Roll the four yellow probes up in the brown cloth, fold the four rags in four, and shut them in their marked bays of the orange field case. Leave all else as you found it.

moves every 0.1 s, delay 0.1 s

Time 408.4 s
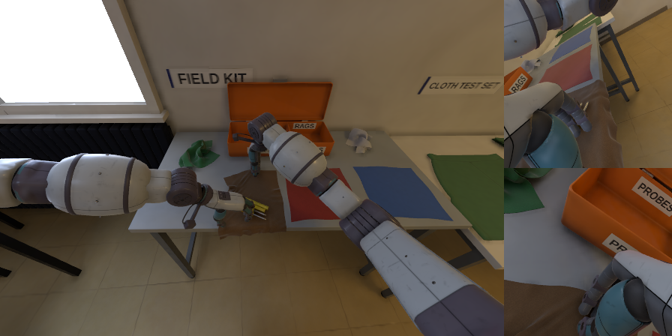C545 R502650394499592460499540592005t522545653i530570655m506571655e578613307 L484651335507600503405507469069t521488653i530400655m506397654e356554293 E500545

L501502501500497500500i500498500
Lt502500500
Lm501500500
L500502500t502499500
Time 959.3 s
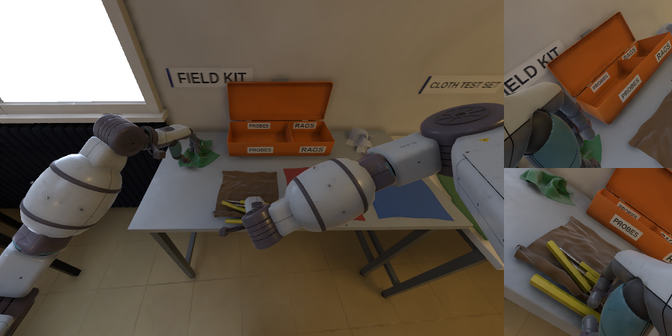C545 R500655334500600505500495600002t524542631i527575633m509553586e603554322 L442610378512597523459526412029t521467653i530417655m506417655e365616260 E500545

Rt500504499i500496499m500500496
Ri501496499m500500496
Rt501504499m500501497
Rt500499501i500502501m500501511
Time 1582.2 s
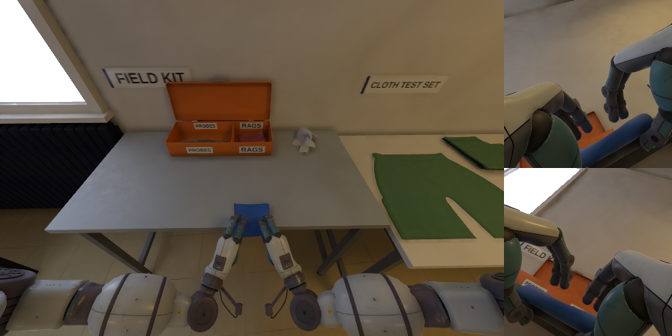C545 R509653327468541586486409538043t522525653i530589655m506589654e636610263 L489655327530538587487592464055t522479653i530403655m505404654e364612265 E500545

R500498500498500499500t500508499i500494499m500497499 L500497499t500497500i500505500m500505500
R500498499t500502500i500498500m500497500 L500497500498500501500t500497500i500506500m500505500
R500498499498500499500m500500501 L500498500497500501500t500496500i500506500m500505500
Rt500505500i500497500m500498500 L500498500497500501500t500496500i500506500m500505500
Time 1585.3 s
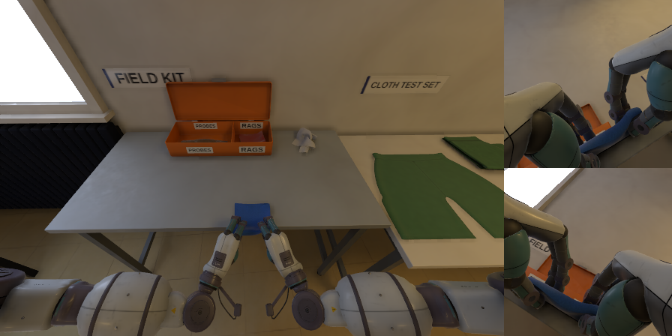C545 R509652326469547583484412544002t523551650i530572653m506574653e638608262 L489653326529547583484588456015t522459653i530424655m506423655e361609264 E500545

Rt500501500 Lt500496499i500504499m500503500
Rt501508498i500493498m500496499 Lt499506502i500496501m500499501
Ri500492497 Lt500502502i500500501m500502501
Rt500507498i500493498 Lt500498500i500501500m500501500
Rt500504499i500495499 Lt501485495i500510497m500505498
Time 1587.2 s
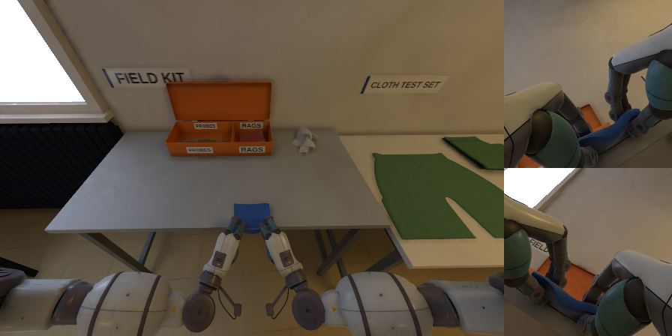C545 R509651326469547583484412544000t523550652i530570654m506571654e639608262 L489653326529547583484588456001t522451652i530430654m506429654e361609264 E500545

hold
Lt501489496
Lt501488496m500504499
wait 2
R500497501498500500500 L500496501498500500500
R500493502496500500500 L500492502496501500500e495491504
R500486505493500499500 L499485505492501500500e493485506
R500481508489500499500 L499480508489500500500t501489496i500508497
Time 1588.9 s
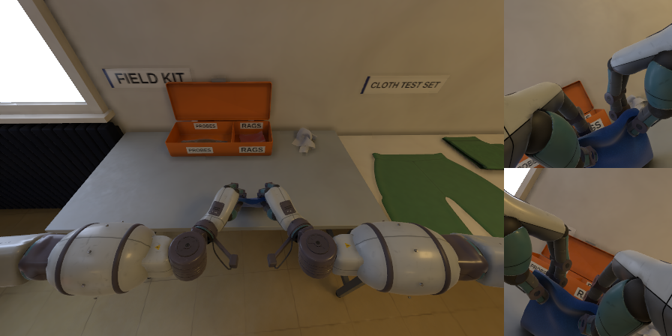C545 R509628345470577557482437576000t522550652i530570654m506571654e644584277 L489628344529577557483563424000t522451652i530430654m505429654e354584278 E500545

R500474535489500500500e498470522 L500474534488500500500t502479492
R500474536489500500500 L499475535489500500500
R500475535489500500500 L500476535489500500500e503469520
R500474536489500500500 L499476535489500500500e505468520
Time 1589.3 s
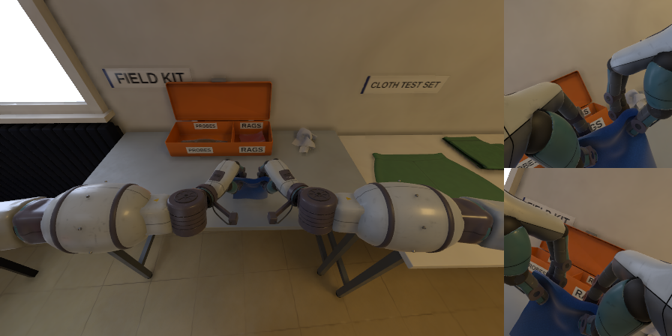C545 R509619356470584545482448584000t522550652i530570654m506571654e643575284 L489619356529584546483552416000t521450652i530430654m506430654e355575285 E500545

R500477537489500500500 L499477536489500500500e506469519
R500480538490500500500 L499480538489500500500e508472518
R500481539490500500500 L500482540490500500500e510474519
R501484540490500500500 L500484540491500500500e511476519
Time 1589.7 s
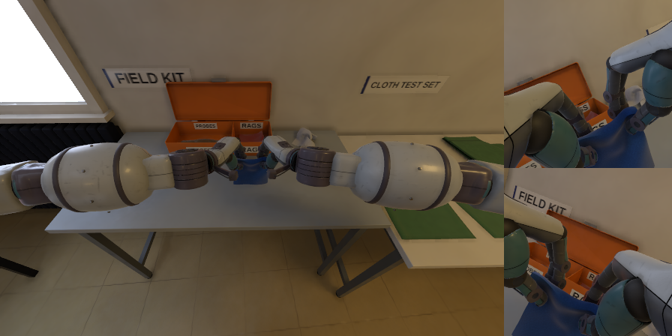C545 R509610371470590532482462591000t522550652i530570654m506571654e641563292 L489611370530590532484538409000t521450652i530430654m506430654e357563293 E500545

R501486541491501500500 L499487540491500500500e514478519
R500486541491501500500 L499486541490500500500
R500486541491500500500 L499486541490500500500
R500487541491500500500 L500488540491500500500
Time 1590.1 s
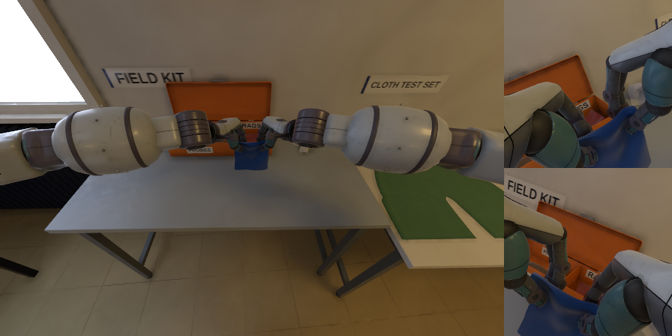C545 R509604387470593519482475595000t522550652i530570654m506571654e635554300 L488605386530593520484525405000t521451652i530430654m506430654e363554300 E500545

R500488542491500500500e479481520 L500489541491500500500e520482520
R500489542491501500500e477482521 L500489542491500500500e522482520
R500492543491501500500e475486521 L500492542491500500500e524485520
R501496543491500499500e472492521 L499496542491500500500
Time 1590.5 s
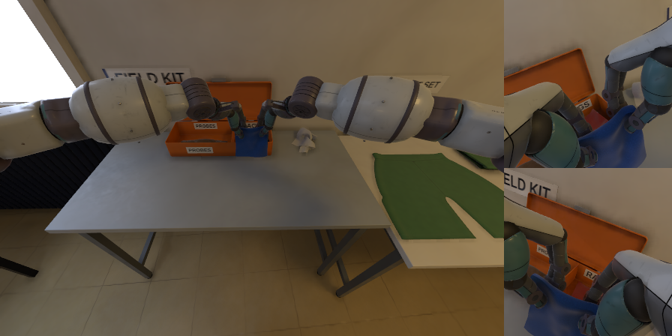C545 R508599403470595506482488598000t522550652i530570654m506571654e626546309 L489600403530595506483512402000t521451653i530430654m506430654e371546309 E500545

R501498543491500499500e470495521 L499498543491500500500
R500500543491501500500e467497521 L499499543491500500500
R500502544491501500500e463500522 L499502543491499501500
R501502544492501499500e459501522 L500502544491499500500
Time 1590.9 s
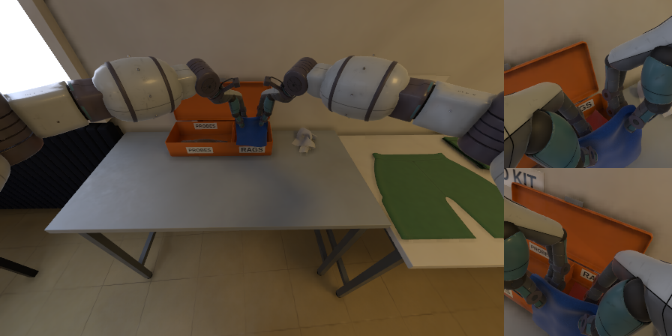C545 R508598419470595492482503598000t522550652i530570654m506571654e614544318 L488599419530595493483498402000t521451653i530430654m506430654e383544317 E500545

R501507542492501499500e456505521 L500507542491500500500
R501511540493501500500e454507520 L500511540492500500500
R500518532494500500500 L499517532493499501500
R501520523495500499500 L500520522495499501500
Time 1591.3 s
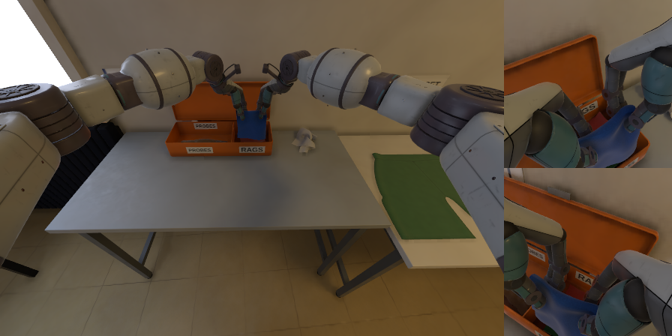C545 R508601436470593480482515597000t522550652i530570654m506571654e596546326 L488601436530593480482485403000t521451653i530430654m506430654e401545326 E500545

R501518512497501499500 L500518511497500501500
R500513504498501499500 L499514504
L499508500500499501500t502481493i500513496
R500502499 Lt501488496i500508497m500504499
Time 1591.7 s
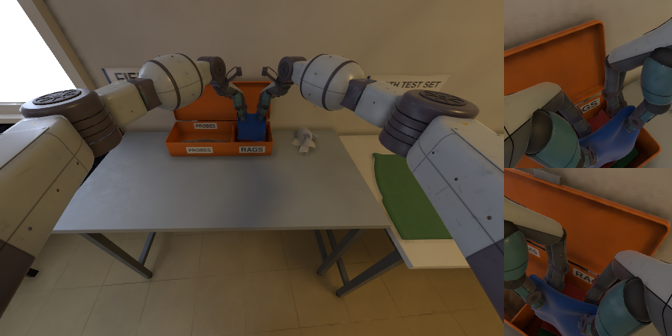C545 R508608442470592474482522596000t522550652i530570654m506571654e585550329 L488608442530592474483479404000t521451653i530430654m506430654e412549329 E500545

L500499500500500500500t501491497i500506498m500503499
hold
Li499507498
hold
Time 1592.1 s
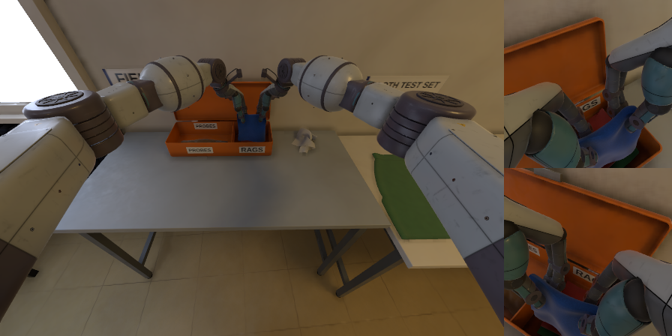C545 R508609442471592474482522596000t522550652i530570654m506571654e585550330 L488609442530592474483479404001t522451653i530430654m506430654e412550330 E500545

R500499500
hold
hold
hold
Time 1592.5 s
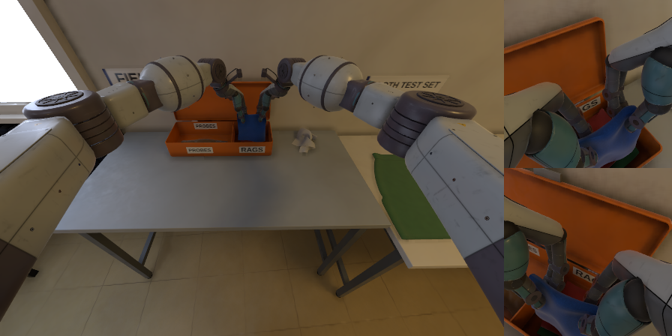C545 R508608442471592474482522596000t522550652i530570654m506571654e585550330 L488609442530592474483479404001t521451653i530430655m506430654e412550330 E500545

hold
hold
hold
hold
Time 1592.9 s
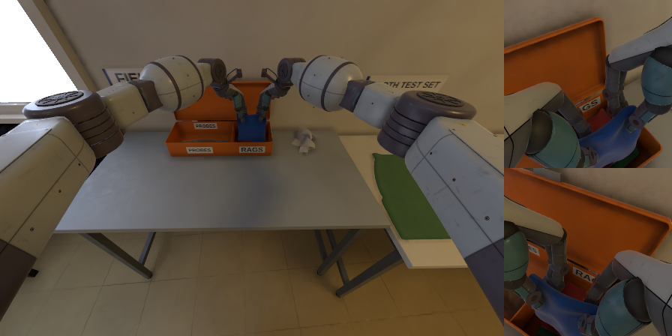C545 R508608442471592474482522596000t522550652i530570654m506571654e585550330 L488609442530592474483479404001t521451653i530430655m506430654e412550330 E500545

hold
hold
hold
hold
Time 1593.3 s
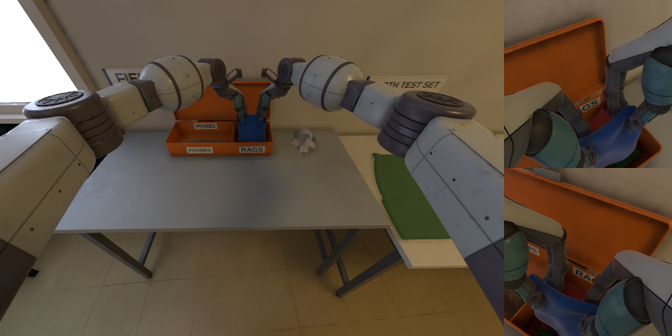C545 R508608442471592474482522596000t522550652i530570654m506571654e585550330 L488609442530592474483479404001t521451653i530430655m506430654e412550330 E500545

hold
hold
hold
hold
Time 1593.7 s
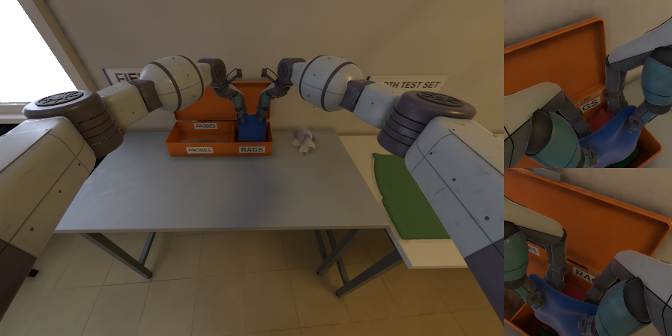C545 R508608442471592474482522596000t522550652i530570654m506571654e585550330 L488609442530592474483479404001t521451653i530430655m506430654e412550330 E500545

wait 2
R501501500 L499501499
R501503499 L499503499
R500504498 L499505498
R500505498 L499505498t501488496i500509497m500504499
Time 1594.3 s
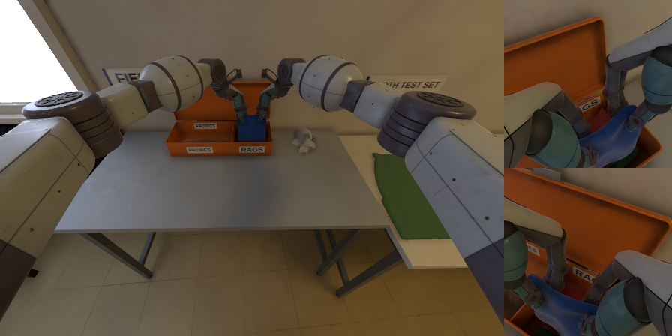C545 R508609442471592474482522596000t522550652i530570654m506571654e585550330 L488610442530592474483479404001t521451653i530430655m506430654e412550330 E500545

R501505498 L499505498499500500500t501486495i500510496m500504498
R501506498 L499506498t501490497i500507498m500503499
R501506499499500500500 L500506498t501489496i500508497
R501506499 L499506498t501486495i499510496m500504498
